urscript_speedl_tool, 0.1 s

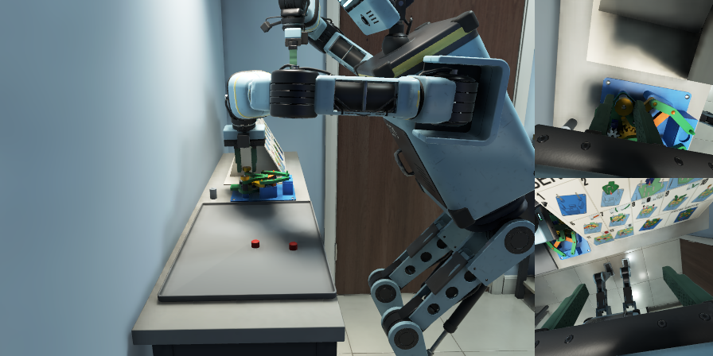R 78 36 1352, 0 100 0, 5 0 100, 110. L -67 295 1183, 1 99 17, 100 0 -5, 31. Base. Camera 1181, -1 27 96, 100 3 0

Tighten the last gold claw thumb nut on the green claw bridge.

speedl(in_tool([0.000, 0.000, 0.000, 0.00, 0.00, 0.00]), a=5) # right
rq_move(0) # right
speedl(in_tool([0.000, 0.004, 0.000, 0.33, 0.00, -1.88]), a=5) # left
rq_move(184) # left
set_base([0.000, 0.000, 0.00])
